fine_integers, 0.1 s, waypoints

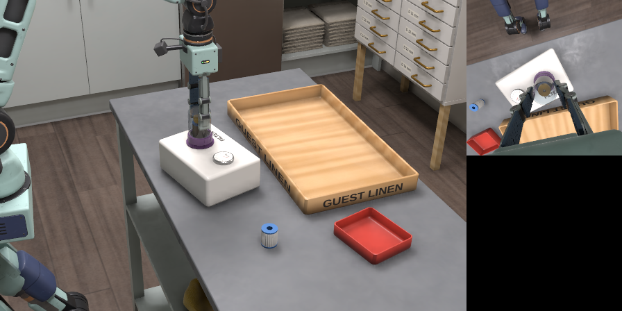R 493 83 158, -1 0 -100, -11 99 0, 51. Base. Camera 192 -1383 974, 21 82 -53, 97 -25 0
49289,8272,15760,1678,-31297,15,5133,0,0,0

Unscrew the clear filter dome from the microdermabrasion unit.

49380,8229,15720,15032,-27427,-3,4220,15,-13,1
